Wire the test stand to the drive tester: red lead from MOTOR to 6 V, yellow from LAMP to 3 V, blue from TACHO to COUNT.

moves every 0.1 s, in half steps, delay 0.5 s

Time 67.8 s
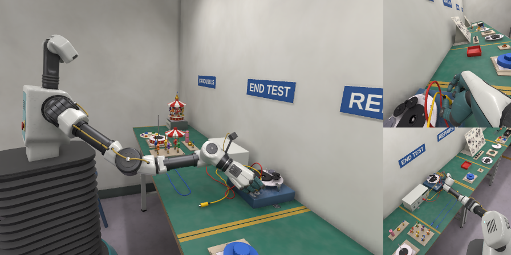C515 R564603441574563526533500406008t518530607i518564608m506543574r490540566l478539560e439586451

R510496510
hold
hold
R494494499t500505500i500495500
hold
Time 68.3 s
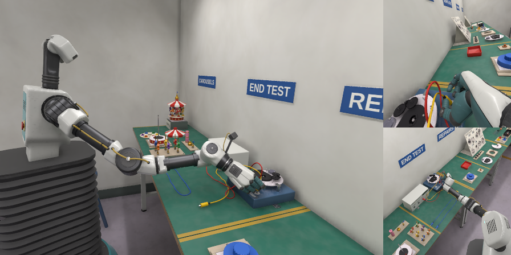C515 R564602441574562526533500406008t518530607i518564608m506543574r490540566l478539560e440585452

Ri500495500
Ri500495500
hold
Rt500501500
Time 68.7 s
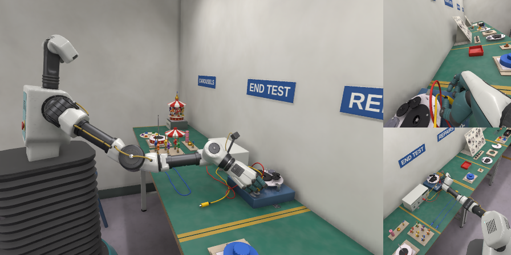C515 R566603442573563526534500406008t518530607i518564608m506543574r490540566l478539560e442584455

Rt500502500
Rt500500499i500497499
Rt501505496i502492496m500500498r500501498l501500498
Rt502511493i503487492m500500497r500500497
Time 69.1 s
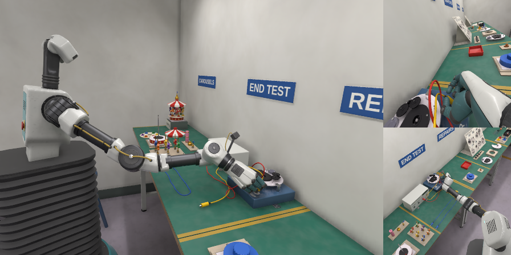C515 R566602442574563526533500406001t517535607i518559608m506543574r490540566l478539560e441584455

Rt500501501i500502501m500500501r500500501l501500500
R494496499r500500502
R494498499r500500502
R494500499l500500501
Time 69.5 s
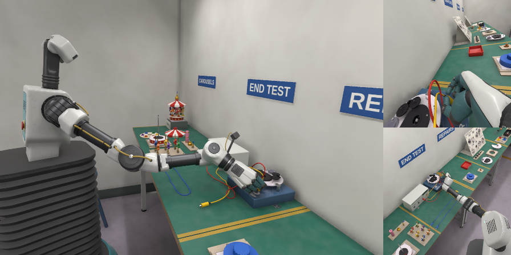C515 R566602442574562526533500406000t517536607i518556608m506543574r490540566l478539560e441584455

R494502499
R492502499
R489500495
R488500494
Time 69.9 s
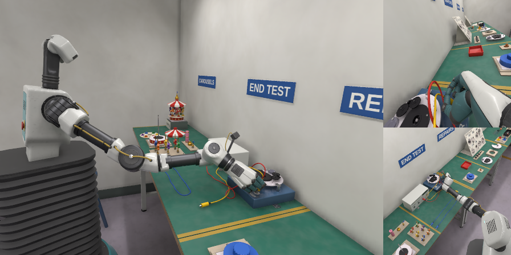C515 R566602442574562526533500406000t518539606i519554607m506543573r490540566l479539559e441584455

R488500494t498499500
R489500495
R489502495t497499501
Rt496499501
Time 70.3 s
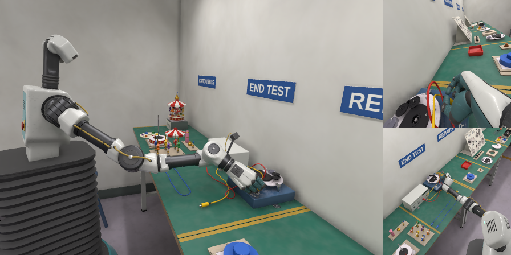C515 R566603442574562526534500406000t519538606i519556608m506543574r490540566l479539560e441585454

hold
Rt499500500
Rt501500500
hold
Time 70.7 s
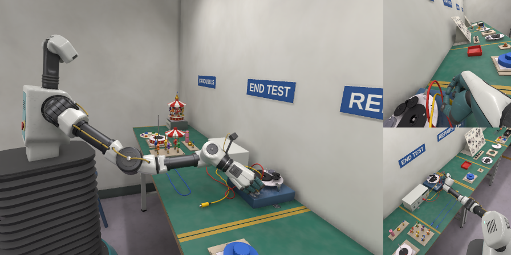C515 R564603441574562526533500406000t519538606i519556608m506543574r490540566l479539560e440586452

hold
Rt501500500
R496494501500500503500t500489500i498512500
R496494501497500507500t500485500i498515499
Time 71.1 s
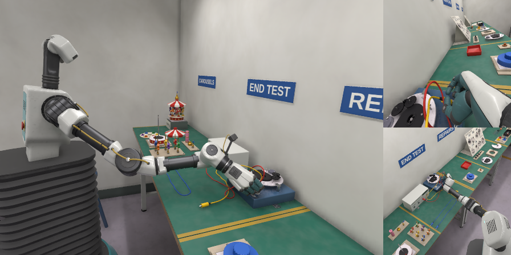C515 R564604441573563526533500406000t516538607i519556608m506543574r490540566l479539560e439586451

R496492501495500511500t500487500
R494492502494500516500
R494492502494500519500
R492492503492500520500
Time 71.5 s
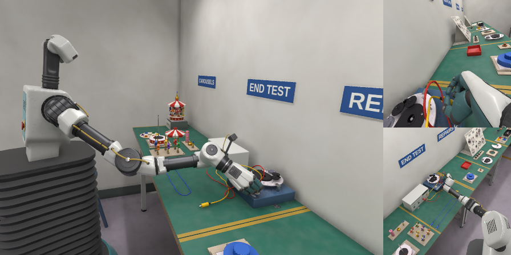C515 R564604441574562526533500406000t517538607i519556608m506543574r490540566l479539560e439586451

R492492503492500520500
R494492502492500520500
R494492502493500517500
R494494502495500511500
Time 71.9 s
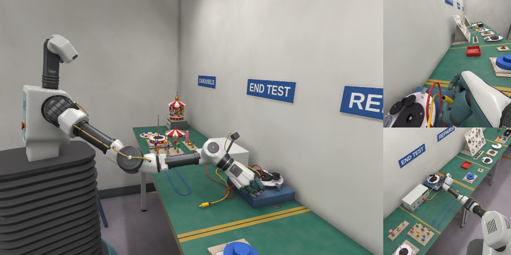C515 R563604441569568525533500406018t517524607i517570607m506543574r490540566l479539560e441584453

hold
hold
R494494499500500500500
hold
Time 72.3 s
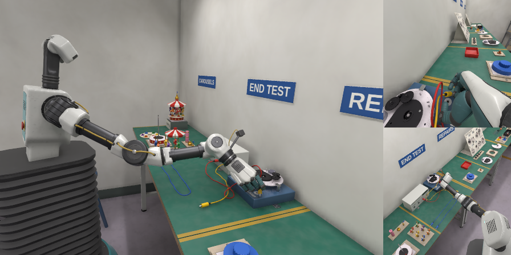C515 R562604441558578521533500406019t517523607i517571607m506543574r490540566l479539560e445579459

hold
hold
hold
hold
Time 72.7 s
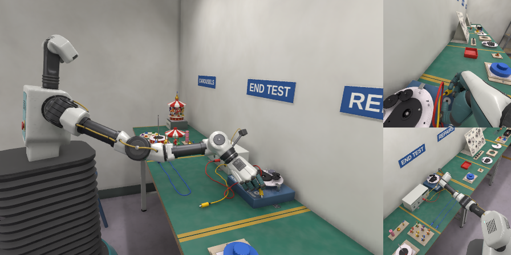C515 R562604441554582520534500406019t517523606i517571607m506543574r490540566l479539560e446576461

hold
R494494502
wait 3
R496488498491488501500
R496484495484476504500
R497484492479470505500
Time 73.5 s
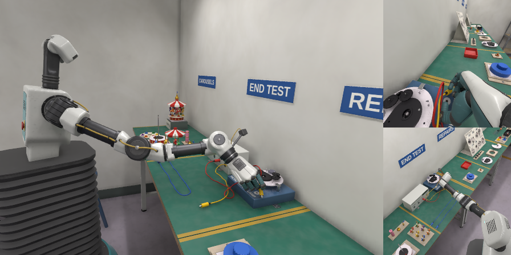C515 R562603441554582520534500406019t517523606i517571607m506543574r490540566l479539560e446576461

R498488494479470505500t500502500i500499500
R498492494476470505500t500507498i501494498m500500499r500500499l500500499
R498494494476470505500t500503500i500497501m500501500r500500499l500500499
R496496495479470505500t500509497i501492497m500500499r500500498
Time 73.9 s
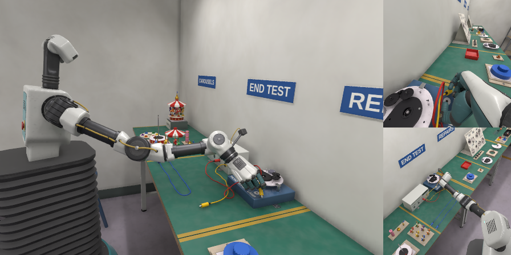C515 R562603441553583519538497408019t517523607i517571607m506543574r490540566l479539560e446576461

R496494495479470505500t500499501i500501501m500500501r500500501l500500501
R496496495479470505500t500504499i501494498m500500499r500500499l500500499
R499496496478470504500t500495502i499503502m500500501r500500501l500500501
R499498496479470505500t500497501
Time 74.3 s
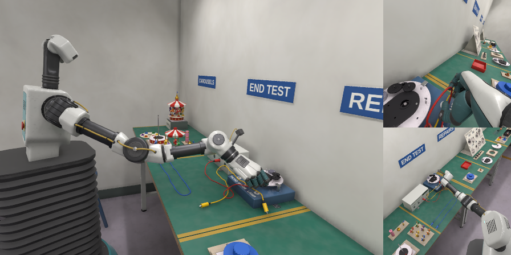C515 R562602440545588516557486419013t517527606i517568606m506543574r490540566l479539559e446577458

R499498496477470506500
R496498495477470506500
R498498497478468504500
R496498495479470505500
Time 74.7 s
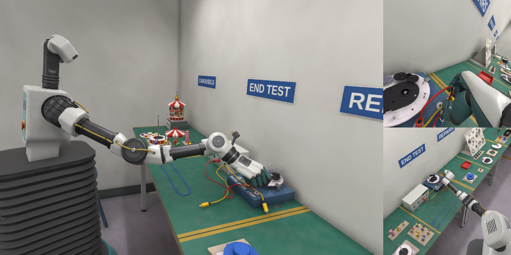C515 R562602438539591512573477435008t517530605i518564606m506544574r490540565l478539559e445577455

R496498495481474504500
R496496498487482502500
R496496501493490500500
hold
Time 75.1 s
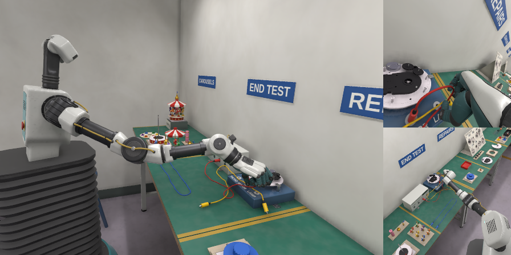C515 R563603437533594505585472456013t517527607i517567608m506543574r490540566l478539560e446575454

hold
hold
R503496483494494499500t500498500i500502500
R508496467488490497500
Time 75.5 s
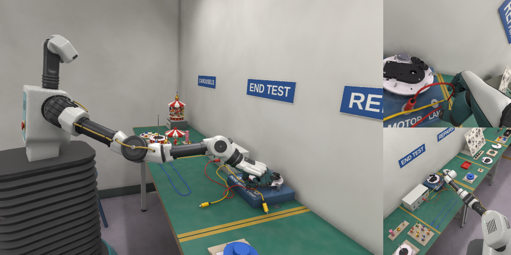C515 R563603436531595499592470474013t517527607i517567608m506543574r490540566l478539560e446574453

R507500458481488494500
R499504464480490492500
R491508470484492494500
R485508479488494497500
R485506489493496497500
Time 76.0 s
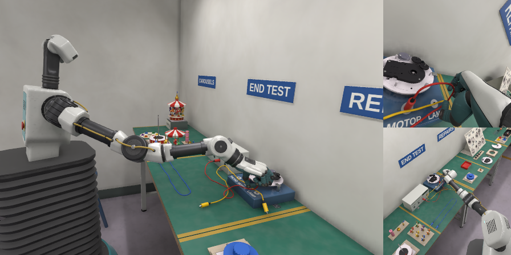C515 R564603435531595498592470476014t517526607i517567608m506543574r490540566l478539560e447572453

R488500497
hold
hold
hold
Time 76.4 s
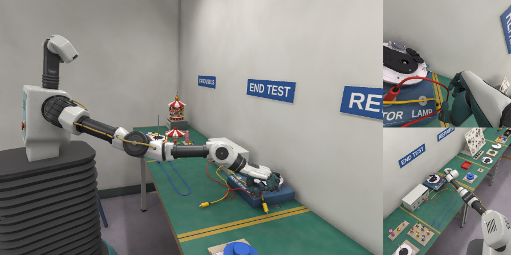C515 R566605428535593489592464487016t517525606i517569608m506543574r490540566l478539560e448569453

hold
hold
R491496501
Rt499499500
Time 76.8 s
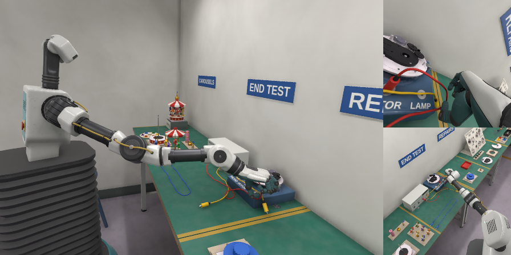C515 R564606426536593487592463489016t517525606i517569608m506543574r490540566l478539560e446573450

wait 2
R486490491496498498500
R480486482491494494500
R486494478484484492500
R502508482479476488500
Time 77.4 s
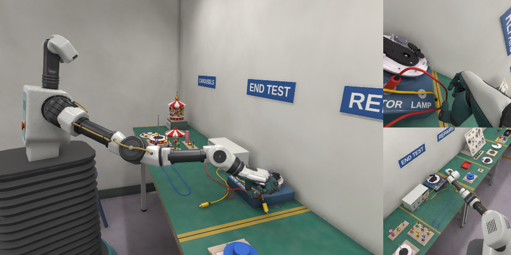C515 R564606426536593487592463489016t517525606i517569608m506543574r490540566l478539560e445573449

R512522496476474490500
R515530511475474493500t500504500i500497500
R510532520478476496500t501506498i501494498m500500499r500500499l501500499
R501530522483478497500t500503500i500497500m500500499r500501500l501500500
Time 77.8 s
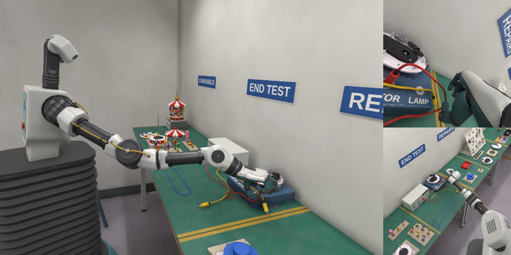C515 R563605423538591484592461493017t517524606i517569608m506543574r490540566l478539560e443576445

R492524526490484500500t500506498i501493497r500500499l501500499
R487516529497490502500t500499501i500501501m500500501r500500501l500500501
R483508524502494503500t500503499i501494498m500500499r500500499l500500499
R481500514507498503500t500496502i499503502m500500501r500500501l500500501
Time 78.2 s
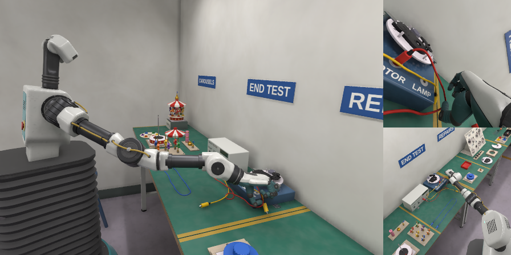C515 R566610423546586478589456516014t517526606i517568608m506543574r490540566l478539560e444575447

R471498501514510509500
R460500496520520518500t500495502
R454504494519526523500i500502500
R452506495516528523500t502497501l500500499
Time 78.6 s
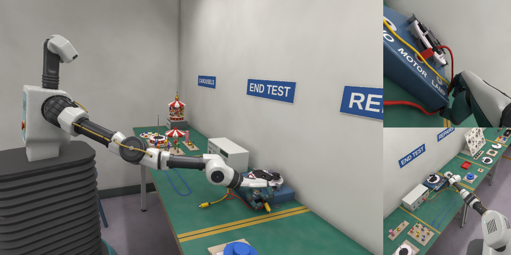C515 R566616428548585478587458527007t518531605i518563607m506543574r490540566l479539560e445574450

R458504493511524522500
R467504492507518520500
R473502493503514518500
R472504495503514518500
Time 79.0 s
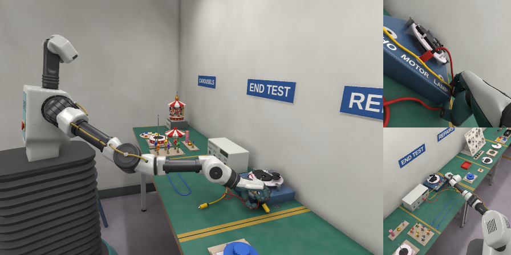C515 R561617428540590483591463516011t515528607i517565608m506543574r490540566l479539560e441579445

R466504495503516525500
R458506493504520529500t500499500
R448504493501524526500
R443504492498524521500
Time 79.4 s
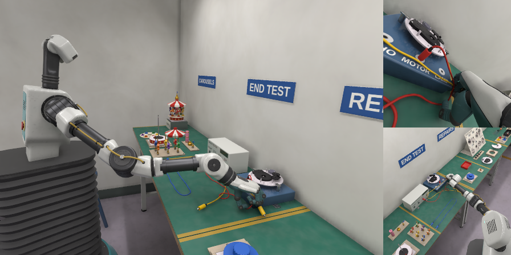C515 R554619427524596485597476500012t518528606i518566608m506543574r490540566l479539559e438581441

R440498489494520512500t499500500
R437494491492516506500
R435494492494514502500
R441494493496514501500
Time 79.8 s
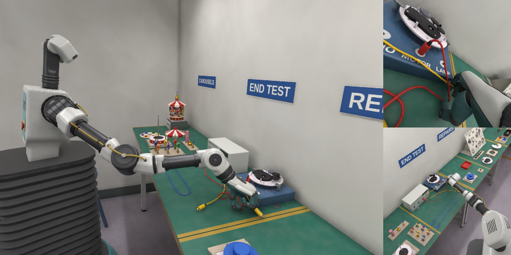C515 R547621426505599485599493487012t518528606i518566608m506543574r490540566l479539559e440580442

R452494495498512501500
R464494499498508501500
R485488503497504492500
R500478507494504482500
